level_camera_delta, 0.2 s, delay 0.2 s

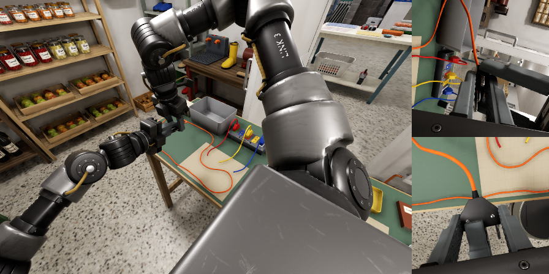R -107 387 469, 8 99 11, 82 0 -57, 45. L -120 393 463, 55 25 80, 14 -97 21, 14. Camera 614, 0 69 72, 100 0 0

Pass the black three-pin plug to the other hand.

R500500499500500500523 L500500501500500500486
